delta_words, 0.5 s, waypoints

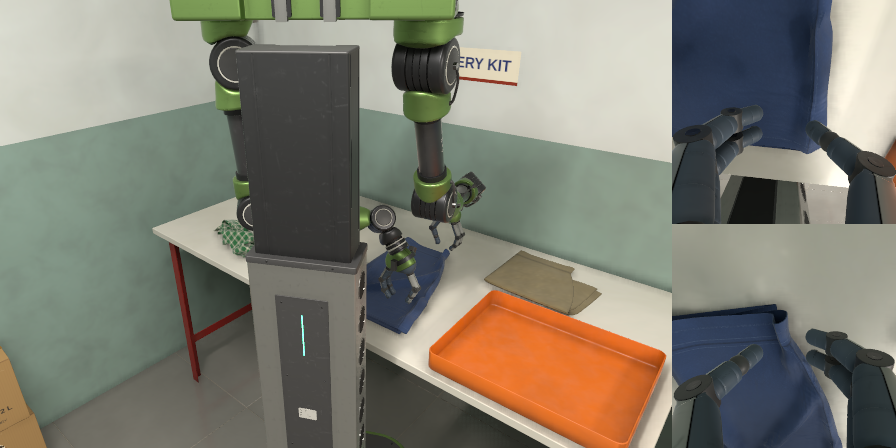R 360 832 1580, 0 100 0, 76 0 -66, 42, tips 0 -30 145, 12 29 147, -12 29 147. L 166 834 1263, 0 100 1, 78 1 -63, 42, tips 0 30 145, 12 -29 146, -12 -29 146. Base. Camera 1704, -1 43 90, 100 2 0

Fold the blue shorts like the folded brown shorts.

R left 3 down 9 ccw 1 open 1t500500500i500501500m500500500 L right 26 down 11 near 40 tipnear 1 open 1t500500500i500499500m500499500 B500500500
